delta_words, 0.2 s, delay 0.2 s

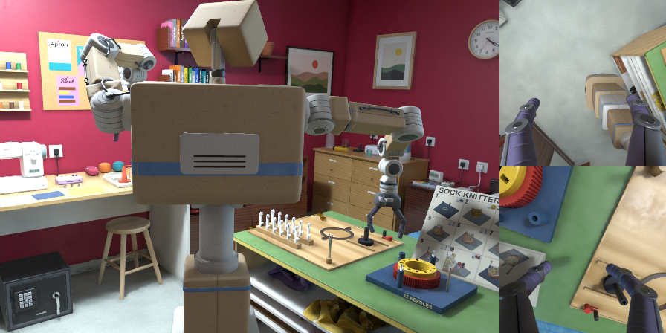R 500 497 1415, 0 100 0, -84 0 55, 81, tips 0 -55 146, 0 43 147. L -417 195 1524, 0 100 0, 99 0 12, 126, tips 0 75 146, 0 -74 147. Base. Camera 1380, 0 19 98, 100 -2 0

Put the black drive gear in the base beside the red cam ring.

R left 19 down 6 away 106 ccw 2 close 26t500514500i500488500 L away 1 B500500500
